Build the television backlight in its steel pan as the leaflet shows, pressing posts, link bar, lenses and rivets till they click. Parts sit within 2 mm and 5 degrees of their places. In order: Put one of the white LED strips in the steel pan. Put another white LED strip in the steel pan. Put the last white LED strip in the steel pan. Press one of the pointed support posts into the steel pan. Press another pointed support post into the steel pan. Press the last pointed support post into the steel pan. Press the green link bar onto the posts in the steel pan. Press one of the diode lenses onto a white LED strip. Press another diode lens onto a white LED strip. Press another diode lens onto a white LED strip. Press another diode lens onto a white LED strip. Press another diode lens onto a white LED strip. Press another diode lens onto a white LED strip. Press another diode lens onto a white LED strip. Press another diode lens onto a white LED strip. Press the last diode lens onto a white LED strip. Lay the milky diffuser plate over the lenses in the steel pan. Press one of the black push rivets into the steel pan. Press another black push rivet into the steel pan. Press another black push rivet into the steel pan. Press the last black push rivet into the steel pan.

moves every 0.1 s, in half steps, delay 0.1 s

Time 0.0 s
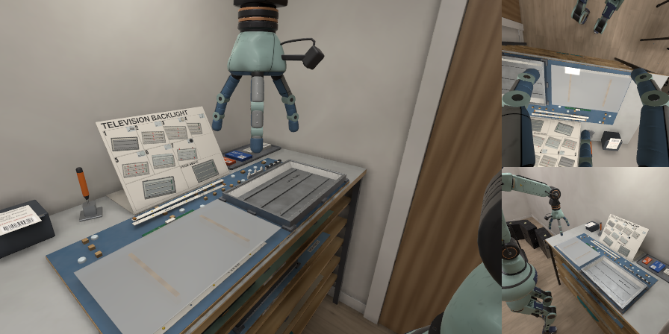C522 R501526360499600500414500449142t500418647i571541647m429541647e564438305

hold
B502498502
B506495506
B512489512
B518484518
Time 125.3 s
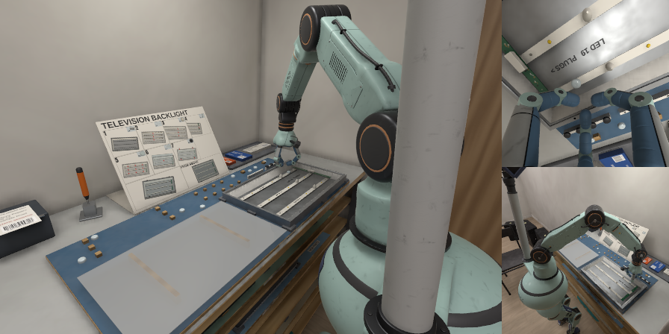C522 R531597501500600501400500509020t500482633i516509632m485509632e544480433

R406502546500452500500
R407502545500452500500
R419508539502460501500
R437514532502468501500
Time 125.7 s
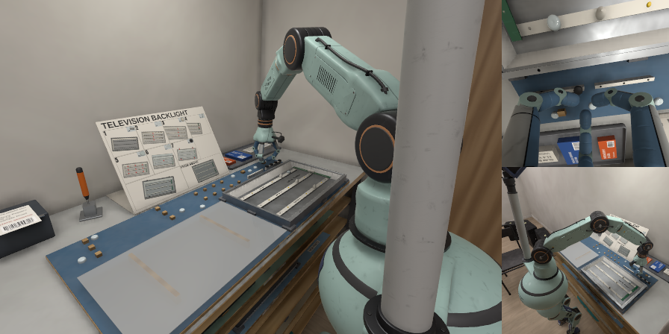C522 R511597511500600501403500475021t500482633i516509632m484509632e535491437

R463522519502480501500
R487526507
R497518500
R500504500500500500500
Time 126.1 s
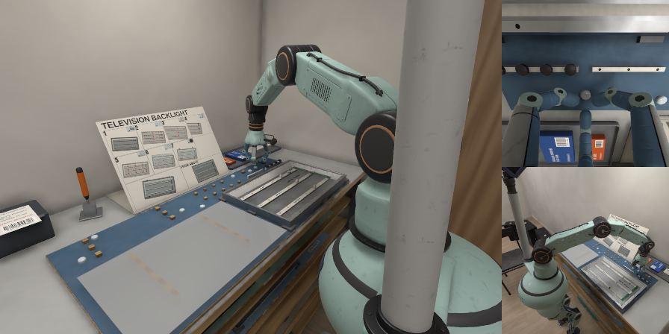C522 R504602514500600501407500463021t500482633i516509632m484509632e531501440

R500500500
hold
hold
hold
R500510500
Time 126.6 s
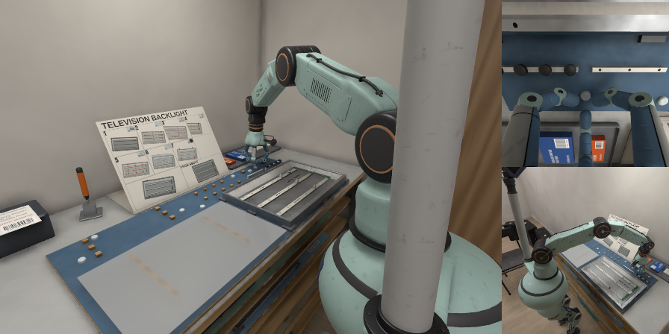C522 R504602514500600501407500463021t500482633i516509632m484509632e531502440

R500522500
R500526500
R500522500
R500512500
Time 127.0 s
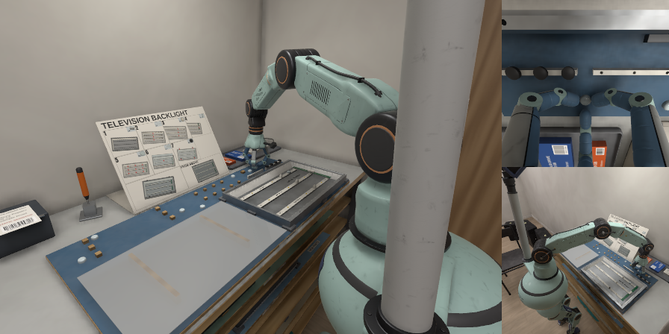C522 R504606514500600501407500463021t500482633i516509632m484509632e531504441

hold
hold
Rt500505500i496498500m504497500
hold
Rt500505500i496498500
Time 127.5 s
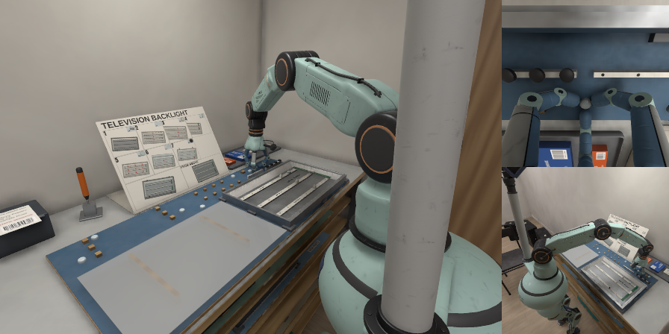C522 R504607514500600501407500463019t500483633i515509632m485509632e531505441

Rt500500499i499499499m501499499
Rt500502498i496497497m504498497
hold
Rt500503499
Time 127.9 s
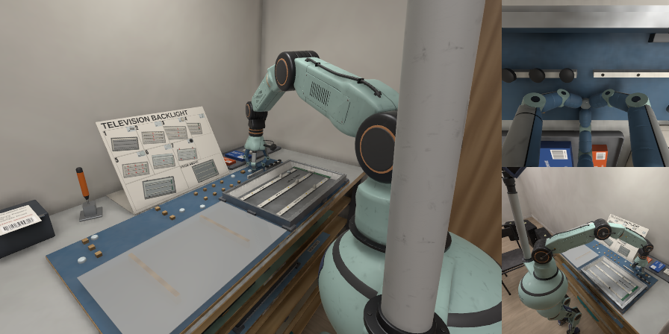C522 R504607514500600501407500463013t500486632i512507632m488507632e531505441

hold
Ri496498498m504498498
Rt500503498i495497497m505497497
R500496500
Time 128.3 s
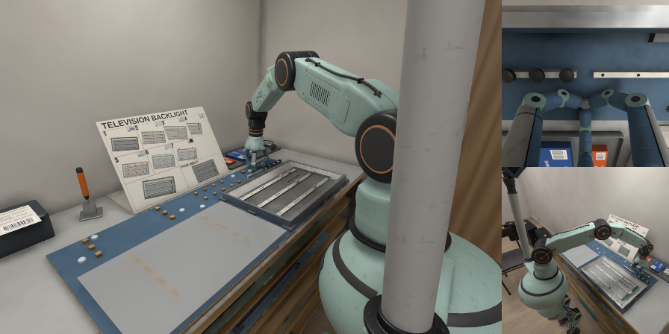C522 R504607514500600501407500463011t500487632i512507632m488507631e531505441

R500488500t500504498
R503476500
R503464500i494497496
R519460489t500504497
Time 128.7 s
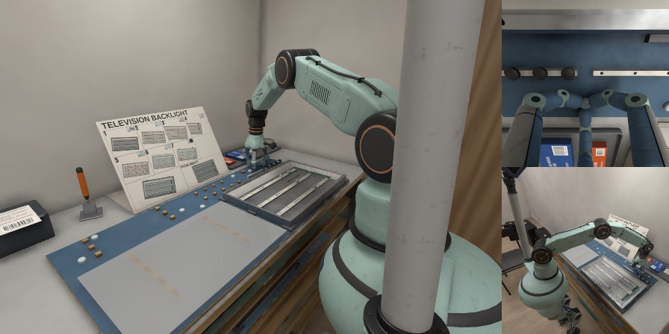C522 R504603514500600501407500463011t500487632i512507632m489507631e531502440

R545464471
R569476460
R586488451i493496496m506496497
R593498445t500505497m506496496
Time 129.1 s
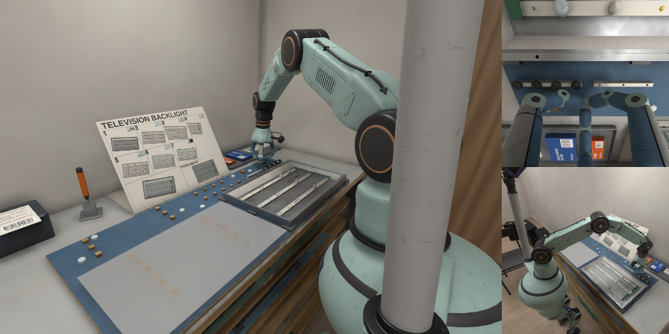C522 R513597509500600501407500463011t500487632i512507632m488507631e535491437

R593500445i492496495
R593500445t500506496m507496495
R593500445i492496494
R588500449
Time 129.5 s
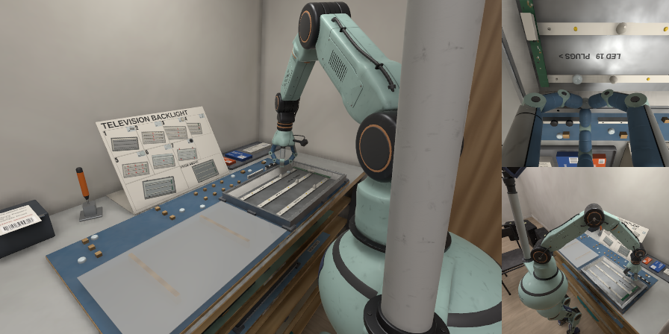C522 R534597497500600502407500463011t500487632i512507632m488506632e544477432

R578500454
R560504465
R534512479
R512514491
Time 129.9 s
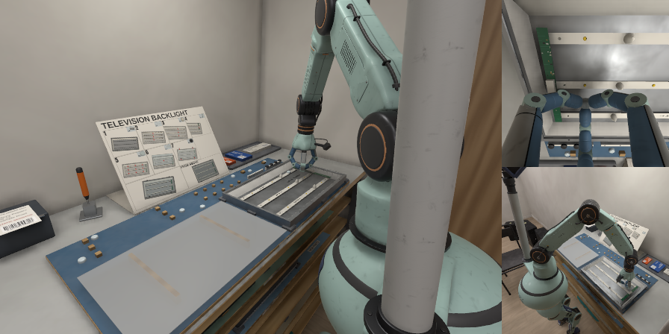C522 R551597487500600501407500463011t500487632i512507632m488506632e552471428

R504508498
hold
R500500500
hold
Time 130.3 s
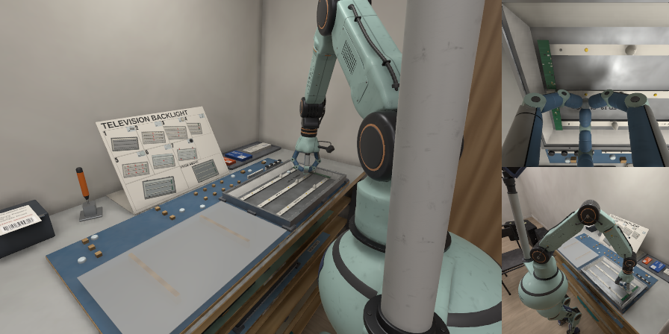C522 R552599486500600501407500463011t500487632i512507632m488506632e553471429

hold
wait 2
R500508500
R500516500
R500518500
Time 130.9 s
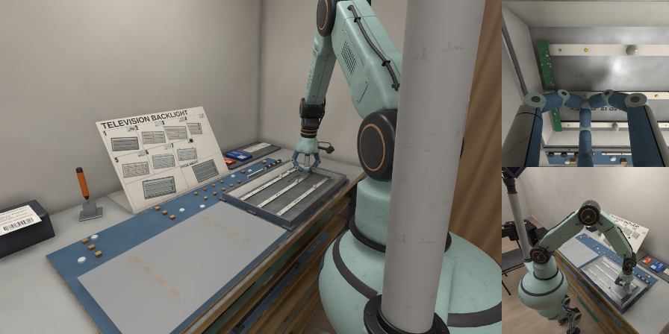C522 R552600486500600501407501463011t500487632i512507632m488506632e553472429

R501518498
R501514498
R500510500
R500512500
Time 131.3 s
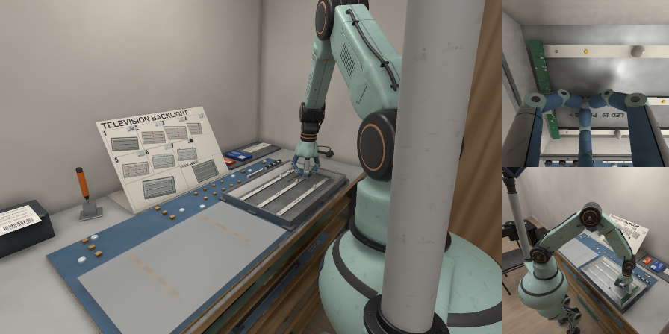C522 R553604486500600501407501463011t500487632i512507632m488506632e552474431

R500514500
R500514500
R498518499
hold
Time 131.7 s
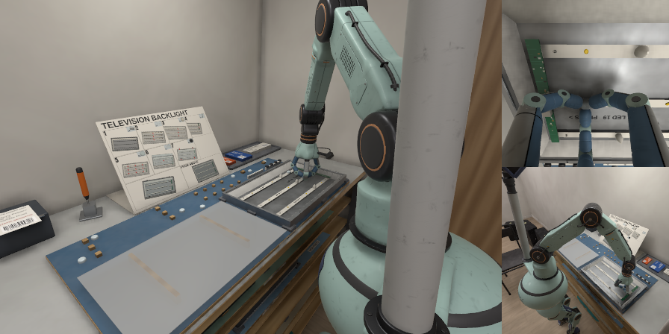C522 R552605486500600501407501463011t500487631i512507631m488507631e552475431

hold
R500508500
R500502500
R500496500
R500492500
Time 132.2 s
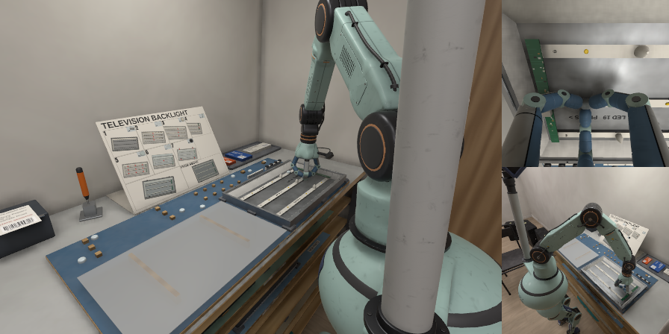C522 R552605486500600501407501463011t500487631i512507631m488507631e552475431

R500492500
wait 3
R500498500t500503498i496497497m504498497
Rt500499500i499500500m501500500
R500500500t500498500i502501500m498501500
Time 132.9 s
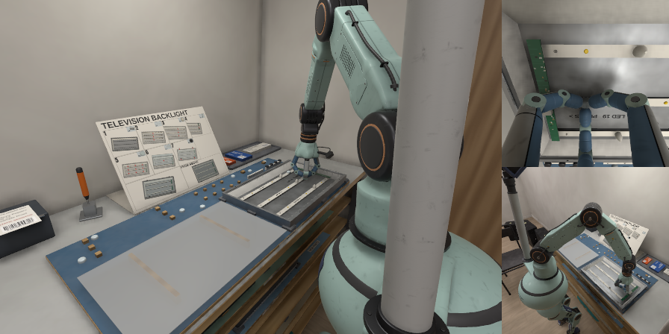C522 R552604486500600501407501463011t500487632i512507632m488507632e552474431

R500498500t500496500i504502500m496502500
R498486499t500496500
R496474499t500497500i502501500
R477466507
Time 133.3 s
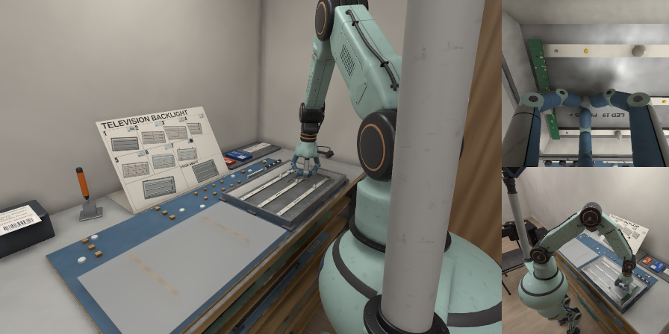C522 R552603486500600501407501463018t500483632i515509632m486508632e552473430

R455468516i501500500
R430482525
R413494531t500499501m499501501
R406500533
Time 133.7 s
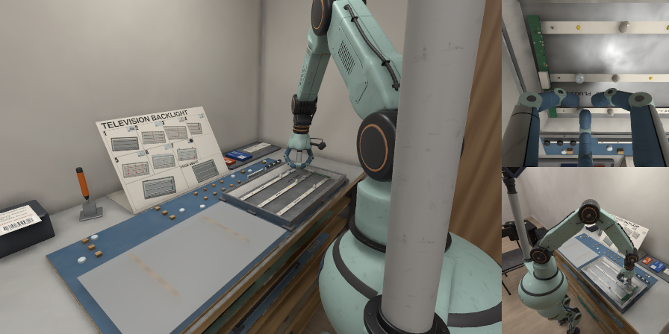C522 R543597489500600501407501463020t500482632i516509632m485509632e548472428

R406502533
R406500533
R407500532
R407502532
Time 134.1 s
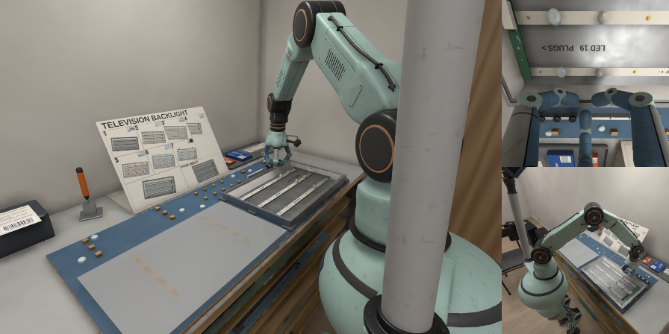C522 R522597497501600501407501463021t500481633i516509632m484509633e538479431

R413502531
R424508527
R441516520
R465522513
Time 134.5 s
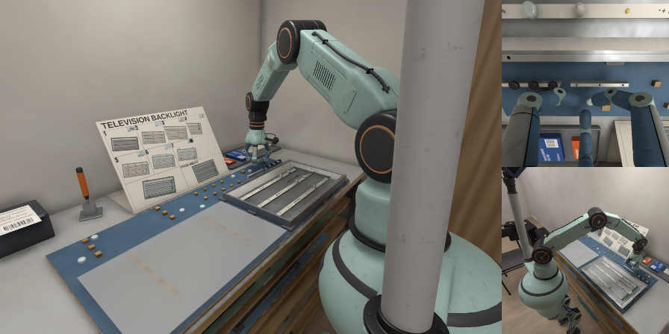C522 R503597503501600501407501463021t500481633i516509632m484509633e530489434

R488524506
hold
R501504498
hold
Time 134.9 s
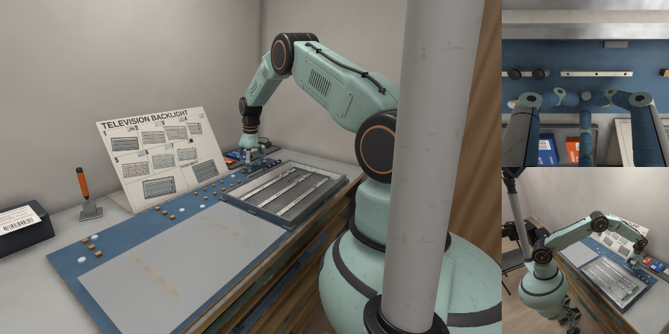C522 R498602505500600501407500463021t500481633i516509632m484509633e527495435

hold
hold
R500512500
R498522499
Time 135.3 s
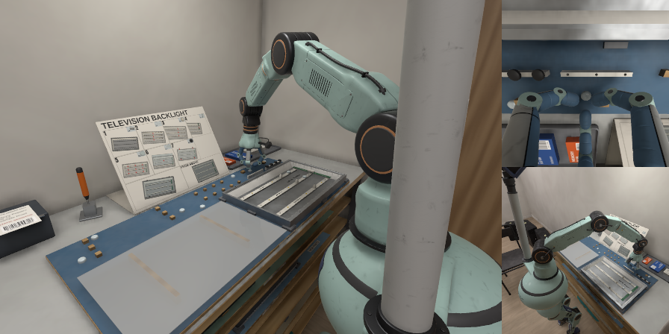C522 R498602505500600501407500463021t500481633i516509632m484509633e527495435

R498526499
R500520500
R501514498
hold
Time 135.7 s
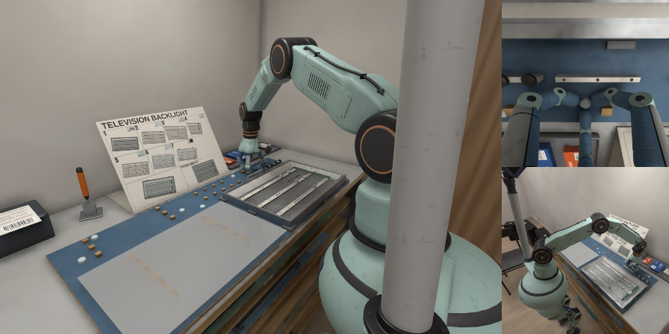C522 R498607504500600501407500463021t500481633i516509632m484509633e527497436

R500502500
hold
Rt500505500i496498501m504497500
hold
Rt500505500i496498500m504497500
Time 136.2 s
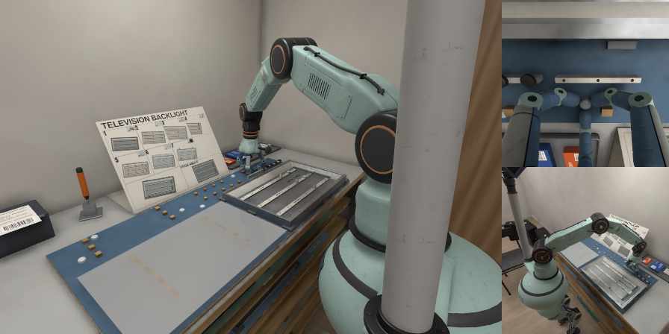C522 R498607504500600501407500463016t500485633i514508633m486508633e527498436

Rt500501499i498499499m502499499
Rt500503498i495497497m505498497
hold
hold
hold
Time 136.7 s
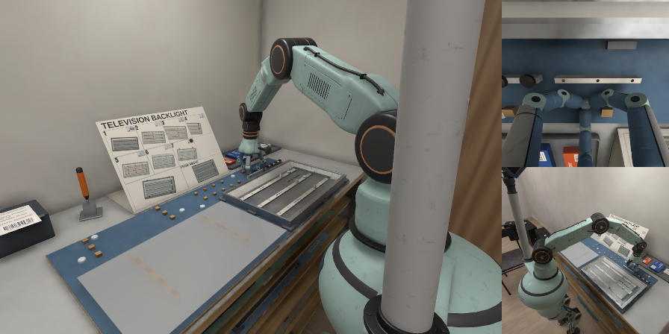C522 R498607504500600501407500463011t500487632i512507632m488507632e527498436

Ri495498497m504497497
Rt500503498i495497497m505497497
R500500500t500504497i494497496m506496496
R500494500m507496496
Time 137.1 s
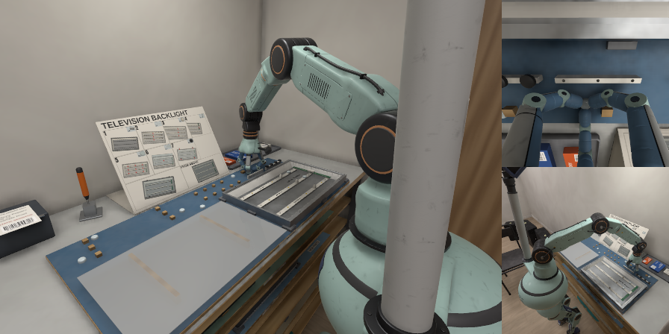C522 R498607504500600501407500463011t500487632i512507632m488507632e527498436

R500484500t500505497i493496495m507496495
R500472500i492495495m508495495
R505462496
R528460486
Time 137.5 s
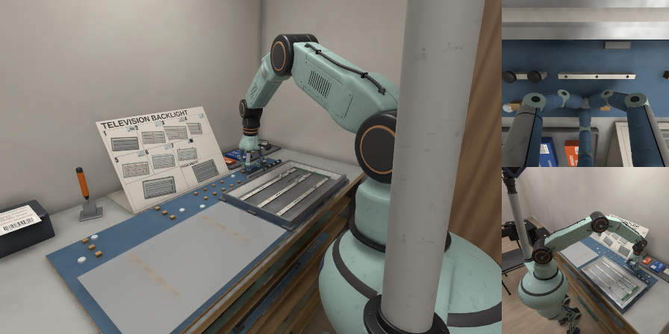C522 R498603504500600501407500463011t500487632i512507632m488506632e527496436

R554466476
R574480469
R588494462
R596500458
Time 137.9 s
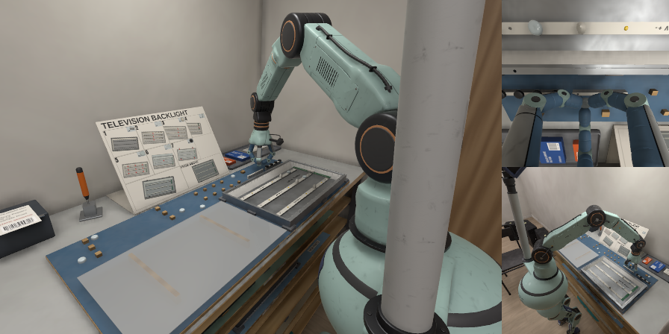C522 R511597499500600501407500463011t500487632i512506632m488506632e532484432

R596500458
R595500459
R595500459
R593500458
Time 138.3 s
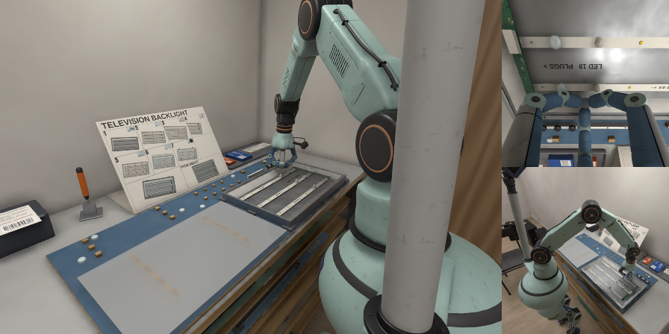C522 R533597490500600501407500463011t500487632i512506632m488506632e542474428

R593500458
R595500459
R593498461
R581500464
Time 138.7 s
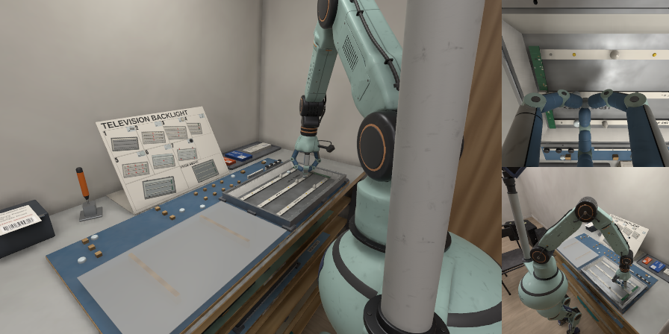C522 R556597480500600501407500463011t500487632i512506632m488506632e554466425

R567502469
R543510480
R523516490
hold
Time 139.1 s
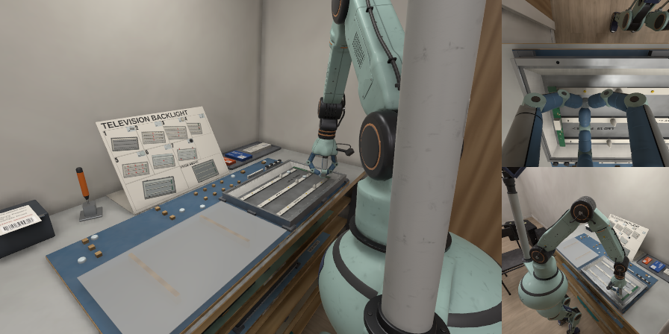C522 R566598475500600501407500463011t500487632i512506632m488506632e559465424

hold
R500500500
hold
hold
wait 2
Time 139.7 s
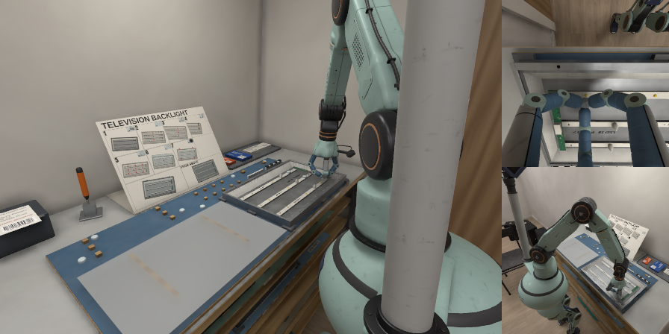C522 R567599475500600501407501463011t500487632i512506632m488506632e559466425

R500508500
R499516502
R499518502
R499518502
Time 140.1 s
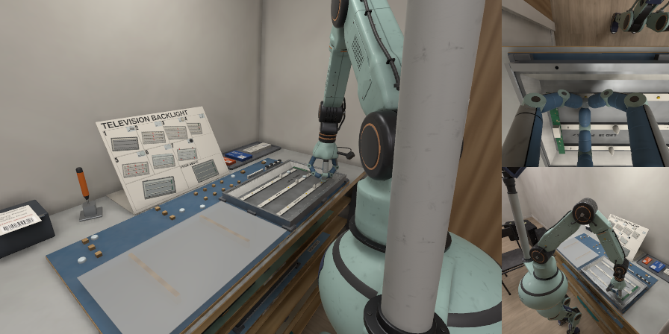C522 R567601475500600501407501463011t500487632i512506632m488506632e559467426

R500514500
R500510500
R500510500
R500514500
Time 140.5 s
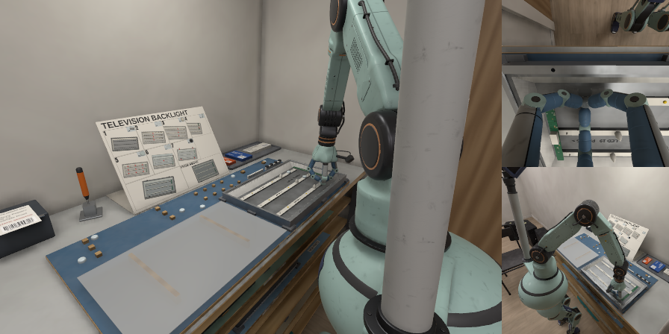C522 R567604475500600501407501463011t500487632i512506632m488506632e559469427

R500518500499500502500
R500520500
hold
hold
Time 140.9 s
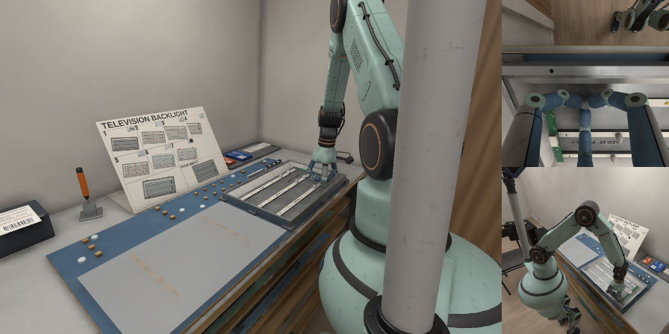C522 R567605475500600501407500463011t500486631i512506631m488506631e560470428

R500510500
R500502500
R500496500
R500494500
R500494500t500506496i491496494m508496494
hold
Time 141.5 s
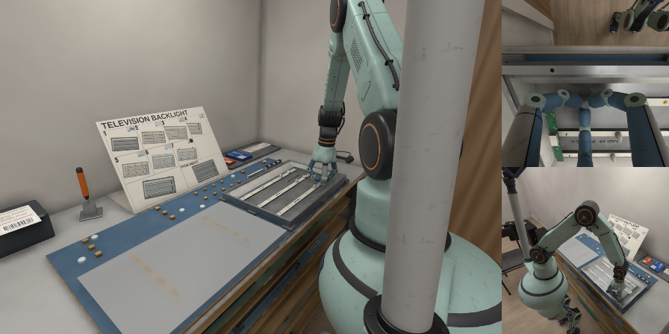C522 R566604475500600500407500463011t500486632i512506632m488506632e560469428

hold
R500498500t500503498i496498497m504498497
Rt500499500i500499500m500499500
R500500500t500498500i502501500m498501500
R500498500t500495500i504502500m496502500
R500484500
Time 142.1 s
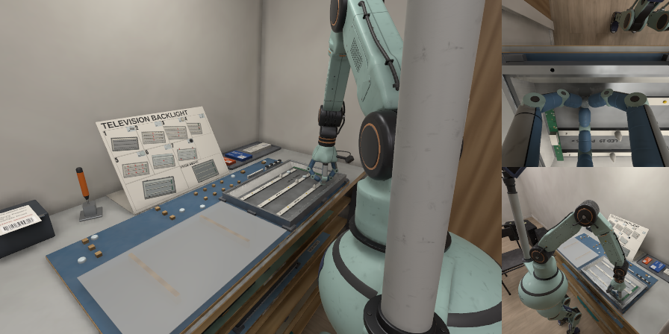C522 R566604475500600501407500463015t500484632i514507632m487507632e560469428

R494470501i503502500m497502500
R471466505500506500500
R441472510500512500500m499501500
R418484515500518500500i500501500m500501500
